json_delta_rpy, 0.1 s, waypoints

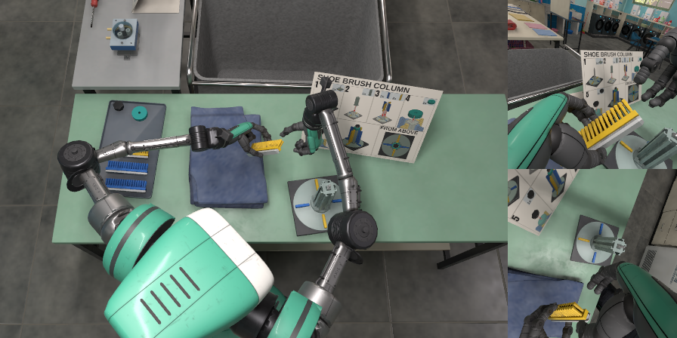R 506 38 323, -29 62 -73, 4 -75 -66, 50, tips 15 14 124, 24 79 125, 6 80 125, -10 40 66, -22 39 60. L 478 115 243, 6 -77 -64, -100 -9 1, 38, tips 15 -21 124, 24 -74 125, 6 -73 125, -10 -43 56, -22 -41 51. Base. Camera -36 -137 1531, 32 17 -93, 50 -86 1

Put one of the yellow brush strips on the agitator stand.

{"right": {"position": {"x": -2.1, "y": 2.2, "z": -3.4}, "grip": 0.46, "thumb": {"thumb_x": 0.0, "thumb_y": 6.0, "thumb_z": 0.0}, "index": {"index_x": 0.0, "index_y": -5.0, "index_z": 0.0}, "middle": {"middle_x": 0.0, "middle_y": -6.0, "middle_z": 0.0}, "ring": {"ring_x": -0.7, "ring_y": 0.3, "ring_z": 0.4}, "little": {"little_x": 0.2, "little_y": 0.0, "little_z": 0.1}}, "left": {"position": {"x": 0.6, "y": 0.6, "z": -0.3}, "grip": 0.24, "thumb": {"thumb_x": 2.2, "thumb_y": -26.3, "thumb_z": -7.1}, "index": {"index_x": -1.4, "index_y": 13.8, "index_z": -3.0}, "middle": {"middle_x": 0.2, "middle_y": 12.9, "middle_z": -4.0}, "ring": {"ring_x": -0.1, "ring_y": -0.3, "ring_z": -0.1}, "little": {"little_x": 1.0, "little_y": 1.7, "little_z": 1.4}}, "base": {"forward": 0.0, "left": -0.1, "turn_left": 0.0}}
